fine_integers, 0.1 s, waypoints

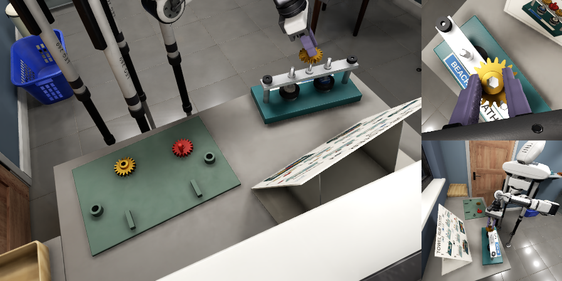R 698 -26 1037, 48 9 -87, 18 -98 0, 26. Camera 770 -746 1580, -31 51 -80, 91 39 -10
69825,-2583,103660,-29874,-2688,-7718,2620

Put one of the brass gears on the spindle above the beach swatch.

70712,-1168,102988,-29618,-3532,-7675,29
